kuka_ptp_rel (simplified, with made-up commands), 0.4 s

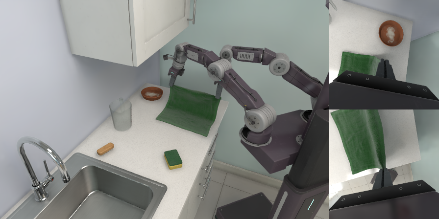R joints -48 50 42 0 85 7, 398 192 150, 3 4 -100, 66 -75 -1, 4. L joints 20 54 37 0 70 22, 616 388 154, 31 10 -94, 64 -75 13, 3. Torso joints 676. Camera -614 900 896, 76 -29 -58, -35 -94 0

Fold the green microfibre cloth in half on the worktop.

R: PTP_REL {A1 -2.31, A2 1.91, A3 -1.03, A4 2.05, A5 -1.38, A6 2.22}
R: GRIP(0.0)
L: PTP_REL {A1 3.50, A2 1.04, A3 -0.01, A4 1.88, A5 1.57, A6 -4.21}
L: GRIP(0.0)
